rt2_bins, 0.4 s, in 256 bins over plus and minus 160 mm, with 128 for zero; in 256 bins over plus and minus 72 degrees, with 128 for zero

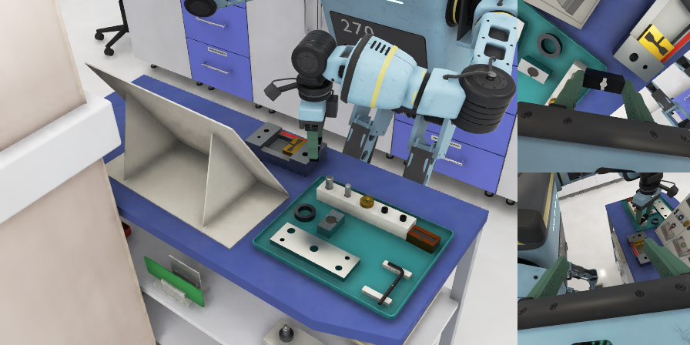R 262 -233 350, 8 88 -46, 100 -8 3, 110. L 470 83 107, 0 1 -100, -88 -47 0, 55. Base. Camera 1270 663 839, -57 -53 -63, -65 76 -6

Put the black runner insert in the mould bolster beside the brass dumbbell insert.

0 128 128 128 128 128 128 0 103 53 114 129 128 91 154 128 128 128
